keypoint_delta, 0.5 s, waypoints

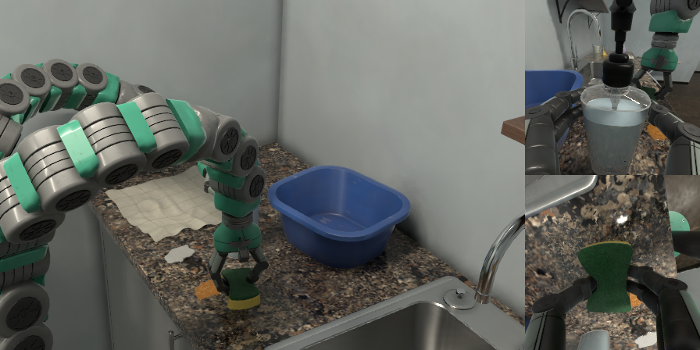R -29 839 1115, 1 100 0, -97 1 -25, 29, tips 0 -25 145, 12 21 146, -12 21 146. L -25 747 1331, 56 18 -81, -83 1 -56, 74, tips 0 49 146, 12 -42 146, -12 -42 146. Camera 1817, 1 47 88, 100 -3 0

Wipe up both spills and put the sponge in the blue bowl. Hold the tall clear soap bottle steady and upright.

R443493578482501484513501514t500512497i500489497m500489497 L500500500512500509487500492t500487499i500512499m500512499
